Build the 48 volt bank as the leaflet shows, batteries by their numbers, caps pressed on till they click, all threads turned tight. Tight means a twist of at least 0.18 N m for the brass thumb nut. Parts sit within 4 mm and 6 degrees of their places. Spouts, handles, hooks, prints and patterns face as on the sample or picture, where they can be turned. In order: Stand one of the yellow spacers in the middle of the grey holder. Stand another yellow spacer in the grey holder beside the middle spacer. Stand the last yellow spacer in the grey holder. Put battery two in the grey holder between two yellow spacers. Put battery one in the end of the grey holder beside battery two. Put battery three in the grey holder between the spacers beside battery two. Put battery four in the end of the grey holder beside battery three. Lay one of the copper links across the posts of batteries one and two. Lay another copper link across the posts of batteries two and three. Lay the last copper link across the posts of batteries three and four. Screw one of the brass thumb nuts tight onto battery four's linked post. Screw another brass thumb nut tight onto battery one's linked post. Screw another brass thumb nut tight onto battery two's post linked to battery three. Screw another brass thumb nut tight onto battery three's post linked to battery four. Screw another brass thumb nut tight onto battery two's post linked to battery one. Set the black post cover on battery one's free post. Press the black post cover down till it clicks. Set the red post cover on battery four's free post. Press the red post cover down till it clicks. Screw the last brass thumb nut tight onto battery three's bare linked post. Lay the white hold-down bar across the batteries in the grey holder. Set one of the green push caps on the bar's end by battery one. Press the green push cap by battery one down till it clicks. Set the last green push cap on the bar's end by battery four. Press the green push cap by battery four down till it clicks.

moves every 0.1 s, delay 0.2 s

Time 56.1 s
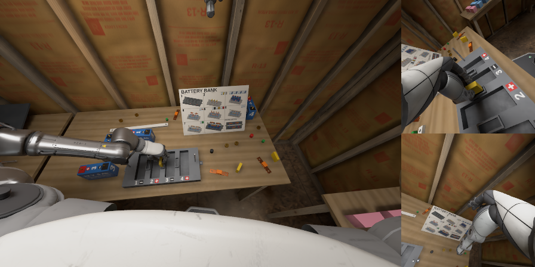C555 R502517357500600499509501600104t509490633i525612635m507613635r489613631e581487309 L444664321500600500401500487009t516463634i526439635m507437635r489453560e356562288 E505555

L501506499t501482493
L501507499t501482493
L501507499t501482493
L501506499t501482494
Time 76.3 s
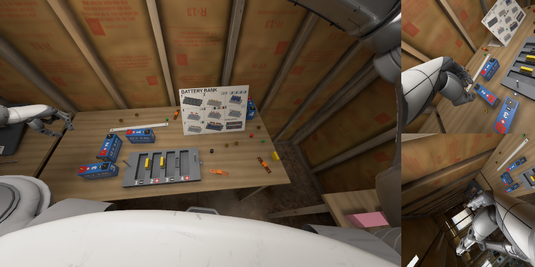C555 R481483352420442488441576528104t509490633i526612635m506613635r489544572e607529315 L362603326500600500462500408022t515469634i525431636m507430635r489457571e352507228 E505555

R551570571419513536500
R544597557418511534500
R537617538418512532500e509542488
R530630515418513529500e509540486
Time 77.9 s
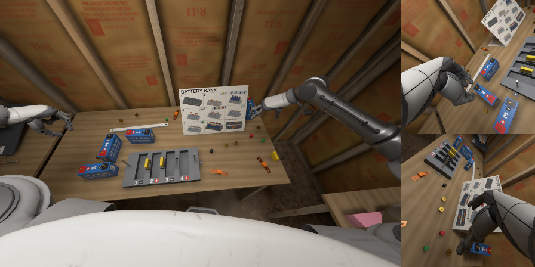C555 R582628362509598516401507515104t509490633i526612635m507613635r489544572e638576273 L361603326500600500462500408022t515469634i525431636m507430635r489457571e351507228 E505555

R536509464493488503500
R529505470495490504500
R522502476497492503500
R516501482498494503500
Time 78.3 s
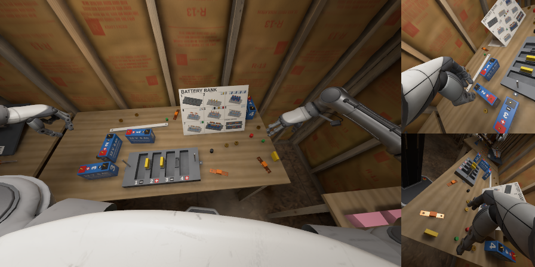C555 R602635342504600503400504494104t509490633i526612635m506613635r489544572e644573261 L361603326500600500462500408022t515469634i525431636m507430635r489457571e351507228 E505555

R511500488498496502500
R506500493
R502499497
hold
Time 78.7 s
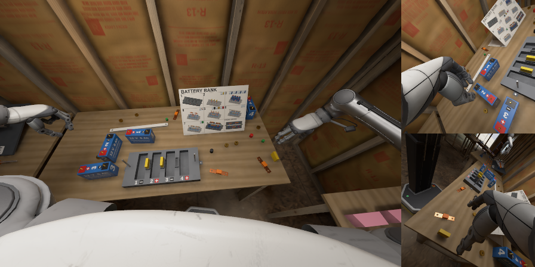C555 R607636335500600500401500487104t509490633i526612635m506613635r489544572e645572258 L361603326500600500462500408022t515469634i525431636m507430635r489457571e351507228 E505555

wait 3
R500499499
hold
hold
R500507498t501504501i500497501m500498500
R500516498t501508501i500494501m500494500
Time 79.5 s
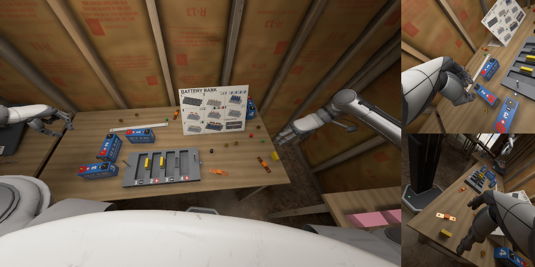C555 R608635335500600500401500486104t509490633i526612635m506613635r489544572e645572258 L361603326500600500462500408022t515469634i525431636m507430635r489457571e351507228 E505555

R500530499t502510500i500491500m500491500
R501540499t502510500i500490500m500489500
R500548499t502510500i500491499m500489500
R500549499t502510500i500491500m500489500
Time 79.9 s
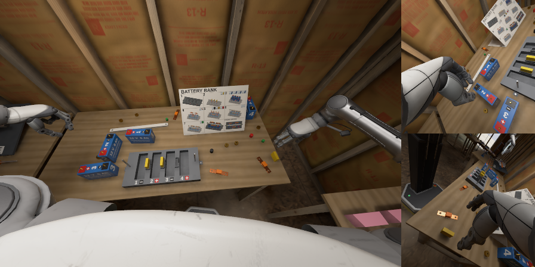C555 R608647335500600499401500486086t510501634i526602636m506604635r489544572e643578259 L361603326500600500462500408022t515469634i525431636m507430635r489457571e351507228 E505555

R500543499t502511500i500490500m500489500
R500535498t502511500i500489500m500489500
R500524498t502510500i500489500m500489500
R500515499t502509500i500489500m500489500
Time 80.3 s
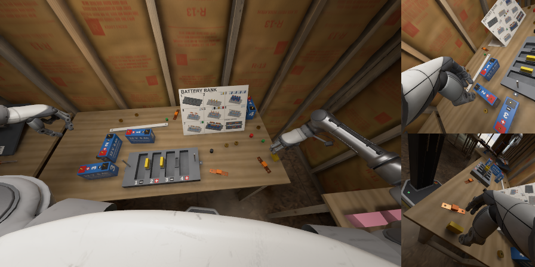C555 R608665335500600499401500486060t513514634i526590636m506590635r489544572e638588260 L361603326500600500462500408022t515469634i525431636m507430635r489457571e351507228 E505555

R501506499t501509500i500489500m500489500
Rt501509500i500489500m500490500
Rt501507500i500494500m500495500
R500499499t500502500i500496500m500496500
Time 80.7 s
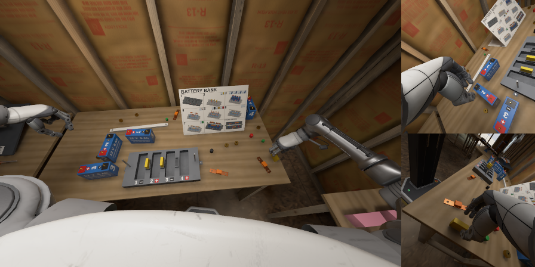C555 R608670335500600500401500486035t514525634i526576636m506576635r489544572e637590261 L361603326500600500462500408022t515469634i525431636m507430635r489457571e351507228 E505555

Rt500499500i500499500m501500500
Rt500509498i499494498m500494498r500500498
Rt500500501i500500499m500499500r500499500
Rt500503500i500499500m500498500
Rt499497501i500503501m500502501r500500501
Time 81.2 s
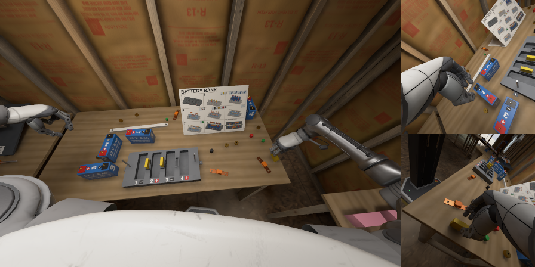C555 R608670335500600500401500486027t515528634i526571635m507572635r489544571e637590261 L361603326500600500462500408022t515469634i525431636m507430635r489457571e351507228 E505555

hold
R500501499t500499500
R500508499
R500515498
R501517498
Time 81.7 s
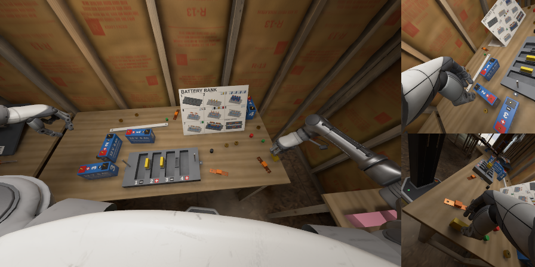C555 R608670335500600500401500486027t515529634i525572635m507572635r489543572e637590261 L361603326500600500462500408022t515469634i525431636m507430635r489457571e351507228 E505555

R500515499t500502500i500499500m500498500
R500510500501500500500t501505500i500496500m500495500
R501504499
Rt501504500i500495500m500495500
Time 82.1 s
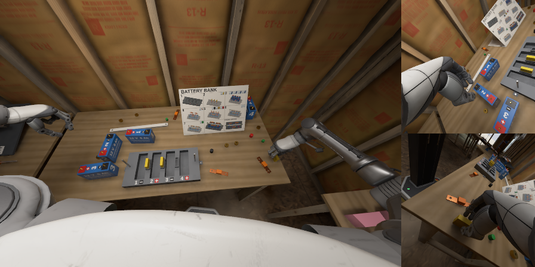C555 R608677334500600500401500486025t515530634i525571635m507571635r489543572e634593262 L361603326500600500462500408022t515469634i525431636m507430635r489457571e351507228 E505555

R500499499t501504500i500495500m500495500
Ri500495500m500495500
Rt501504500i500495500m500495500
Rt500499500i500495500m500499500
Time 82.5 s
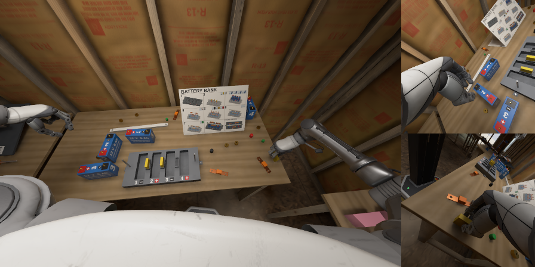C555 R608678335500600500401500486013t516536634i525565635m507564636r489543572e634594262 L361603326500600500462500408022t515469634i525431636m507430635r489457571e351507228 E505555

R500500499t501507498i500497499m500497498r500500499
Rt501515495i499495497m500494496r500500497
R500499499t502522492i498493496m500491495
R500491499t502520493r500500497
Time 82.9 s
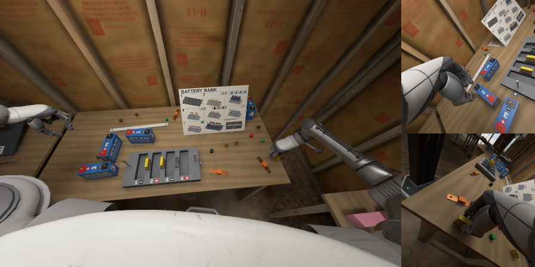C555 R608678335500600500401500486011t516535634i526562636m507562635r489544571e634594262 L361603326500600500462500408022t515469634i525431636m507430635r489457571e352507228 E505555

R499482499t502519493i499491497r500500497
R493470498t502518494i499491497r500500497
R484461497t502518494r500500497e512481496
R469463496t502518494r500501497
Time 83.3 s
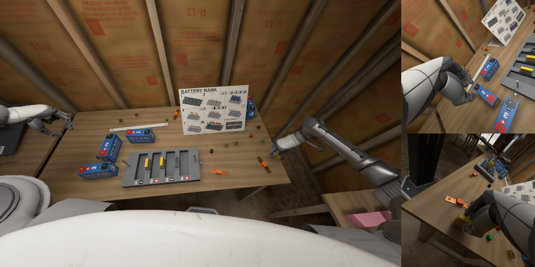C555 R607673334500600500401500486009t516538634i526563635m508562635r489544567e635593261 L361603326500600500462500408022t515469634i525431636m507430635r489457571e351507228 E505555

R455471496t502518493r500501497
R446481495499501501500t502518493r500501497
R444486495t502518493r500501497
R443489495t502518494
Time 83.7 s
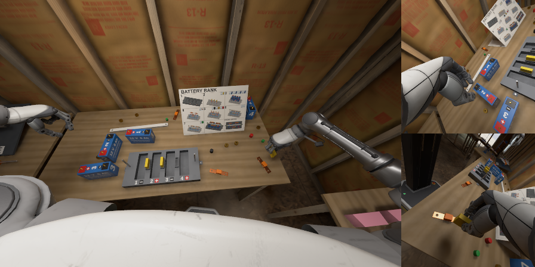C555 R590659333501600500401501487009t516538634i526563635m508562635r489545563e638587260 L361603326500600500462500408022t515469634i525431636m507430635r489457571e351507228 E505555

R443489495t502518494r500501499
R443489494t502518494r500501499
R444489494501501501500t502518494
R444489494t502518493
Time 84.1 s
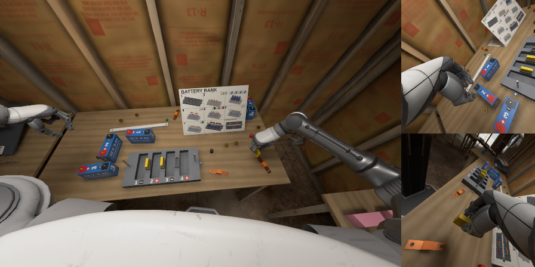C555 R569655332501600500401501487009t516537634i526563635m508562635r489546561e636591263 L361603326500600500462500408022t515469634i525431636m507430635r489457571e352507228 E505555

R444489494t502518493
R444489495t502518493
R444489494t502518494
R444489494t502518494
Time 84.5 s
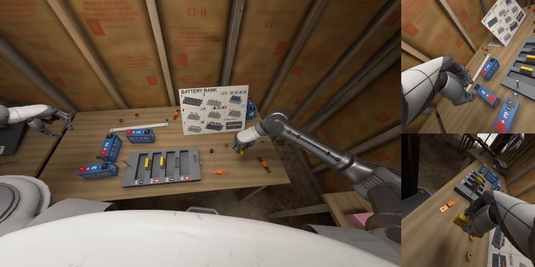C555 R542650330500600500401500488009t516538633i526563635m508562635r489546560e626599272 L361603326500600500462500408022t515469634i525431636m507430635r489457571e352507228 E505555

R444489494500501501500t502518494
R444489495t502518494
R444489494t502518494
R444489494t502518493
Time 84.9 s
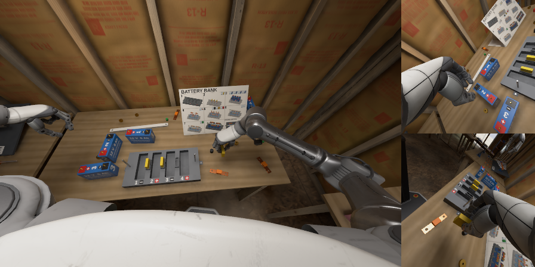C555 R518646328500600500401500489009t516537634i526563635m508562635r489546560e613605282 L361603326500600500462500408022t515469634i525431636m507430635r489457571e352507228 E505555

R444489494t502519493
R445489494501501500500t502518493
R445489494t502518494
R444489494t502518494e450507518
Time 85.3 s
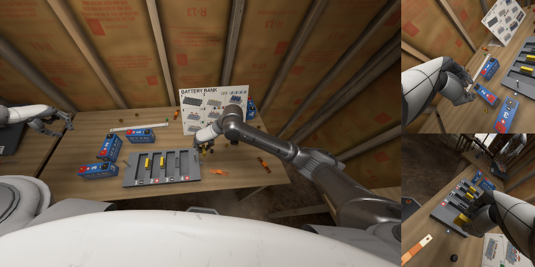C555 R498642326500600500401500489009t516538633i526563635m508562635r489546560e600608290 L361603326500600500462500408022t515469634i525431636m507430635r489457571e352507228 E505555

R445492494500500501500t502518494
R449502495500501501500t502518494
R455515496t502518493
R471533496t502518493
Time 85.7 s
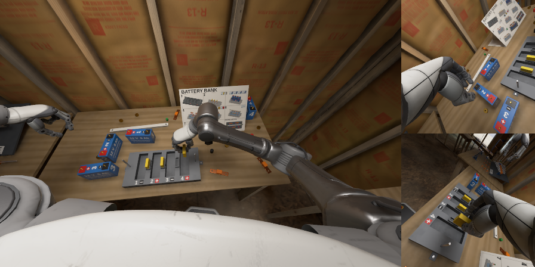C555 R472639324501600500400501490009t516538634i526563635m508562635r489546560e575611299 L362603326500600500462500408022t515469634i525431636m507430635r489457571e352507228 E505555

R488546497t502518493
R499547498t502518494
R503539499
R503528499
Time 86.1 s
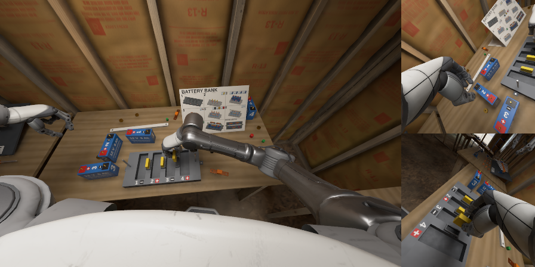C555 R463655323501600500400501490009t516538633i526563635m508562635r489546560e568617295 L362603326500600500462500408022t515469634i525431636m507430635r489457571e353507228 E505555

R502518499
R501508499
hold
hold
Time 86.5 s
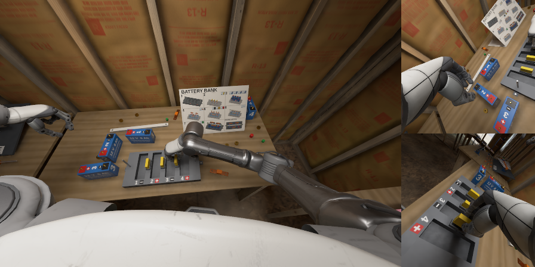C555 R463664323500600500400500490009t516538634i526563635m508562635r489546560e568619292 L362603326500600500462500408022t515469634i525431636m507430635r489457571e352507228 E505555

hold
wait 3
R500501500500499500500
R500503501500498500500
R501504501500498500500
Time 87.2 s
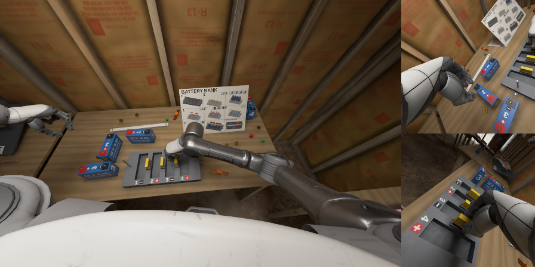C555 R464664323500600500400500491009t516538634i526563635m508562635r489546560e568619292 L362603326500600500462500408022t515469634i525431636m507430635r489457571e352507228 E505555

R501505500
R501506499
R501507498
R501507499
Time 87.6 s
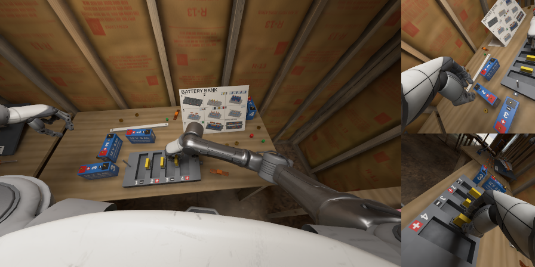C555 R463667324500600500401500488009t516538634i526563635m508562635r489546560e567619292 L362603326500600500462500408022t515469634i525431636m507430635r489457571e352507228 E505555

R501507499
hold
R501501499
R501501499
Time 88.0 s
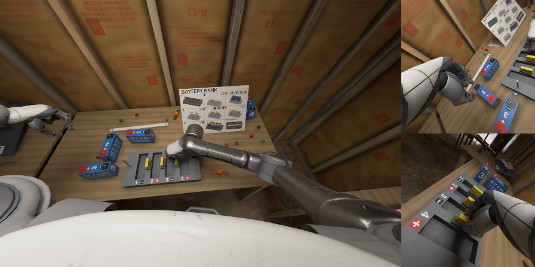C555 R463670324500600500401500488009t516538634i526563635m508562635r489546560e567620292 L362603326500600500462500408022t515469634i525431636m507430635r489457571e352507228 E505555

hold
Rt502514496i499494498m499493498
Rt501505498i500498499m500498499
Rt500499500i500501500m500501500
hold
Ri500501500m500501500
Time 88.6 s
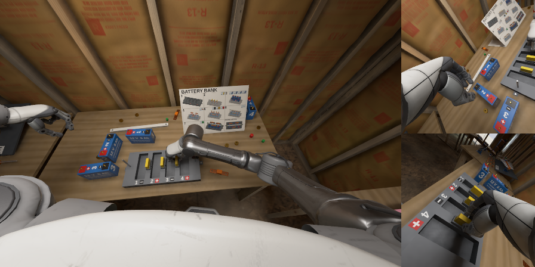C555 R463670324500600500401500488011t516536634i526563635m508563635r489546560e567620292 L362603326500600500462500408022t515469634i525431636m507430635r489457571e352507228 E505555

Rt500499500i500501500m500501500
Rt500498500i500503500m500503500
Rt499496500i500504500m500504500
Rt500497500i500503500r500499501
Ri500502500m500503500r500498505
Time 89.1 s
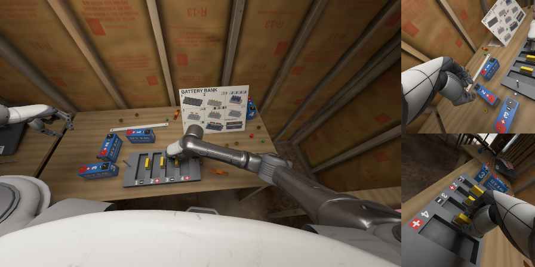C555 R463670324500600500401500488015t516535634i526565635m508565635r489546560e567620292 L362603326500600500462500408022t515469634i525431636m507430635r489457571e352507228 E505555

R501497499m499502500r500497507
R501490499i500501500r500498507
R501480499r500500506
R502466499r500500504
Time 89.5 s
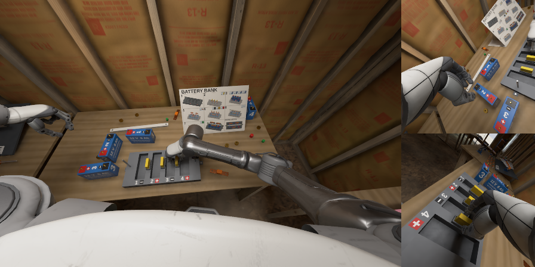C555 R464669324500600500401500488021t516532634i526569635m507569635r489543566e567619292 L362603326500600500462500408022t515469634i525431636m507430635r489457571e352507228 E505555

R506455500e505490511
R521456501500503500500r500500501
R537464502500507500500
R549476504500510500500
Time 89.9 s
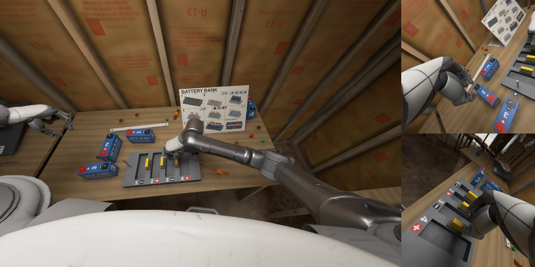C555 R465655324500600500401500489022t515532634i526569635m507569635r489543571e571616295 L362603326500600500462500408022t515469634i525431636m507430635r489457571e352507228 E505555

R556486505500511500500
R558493505499511500500
R557495504499511500500
R557495505500511499500
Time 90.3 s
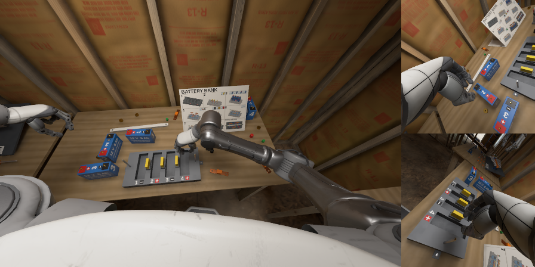C555 R485646326499600501400499503022t515532634i526569635m507570635r489543571e590615289 L362603326500600500462500408022t515469634i525431636m507430635r489457571e352507228 E505555

R557495505500510499500
R557496504500510499500e540492474
R558496504500511500500e538490472
R558496505500511500500e537487472
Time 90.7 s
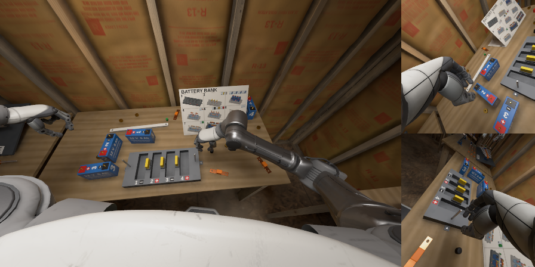C555 R508644328500600501402500518022t515532634i526569635m507570635r489543571e608612279 L362603326500600500462500408022t515469634i525431636m507430635r489457571e352507228 E505555

R557495505500511500500e535484473
R557495505499511499500e533483473
R556495504499510499500
R557495505500510499500
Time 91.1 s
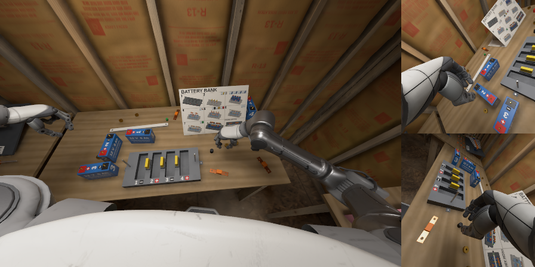C555 R532642331499600501406499534022t515532634i526569635m507570635r489543571e623606266 L361603326500600500462500408022t515469634i525431636m507430635r489457571e352507228 E505555

R557495505500511500500
R557495504500511500500
R557496504500510499500
R555496505500510499500
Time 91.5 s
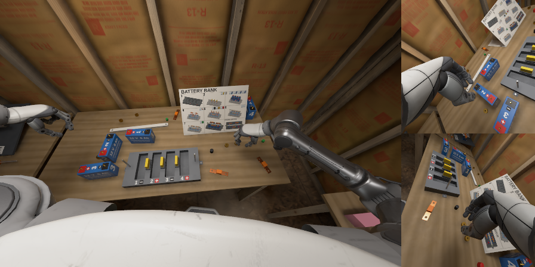C555 R555640333499600500412500548022t515532634i526569635m507570635r489543571e635596254 L361603326500600500462500408022t515469634i525431636m507430635r489457571e352507228 E505555

R551496505500510500500
R540496503500508500500
R527497501500505499500e506492489
R514498500
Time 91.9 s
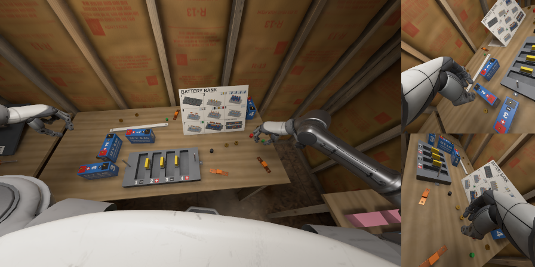C555 R575639335500600500419500559022t515532634i526569635m507570635r489543571e641589247 L361603326500600500462500408022t515469634i525431636m507430635r489457571e351507228 E505555

R504499499500501500500
hold
R500500499
hold
